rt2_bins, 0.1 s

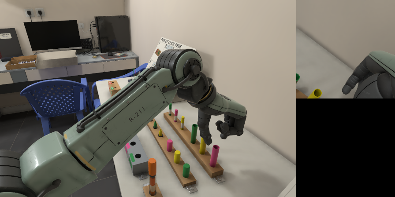R 590 394 124, 7 3 -100, 92 39 8, 17, tips 20 31 149, 20 81 150, 8 53 90, -13 48 80. Camera 435 -18 450, -7 89 -45, 100 7 -2

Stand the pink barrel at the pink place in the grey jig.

0 129 126 122 128 128 128 217 128 128 128 128 128 128 128 128 128 128 128 128
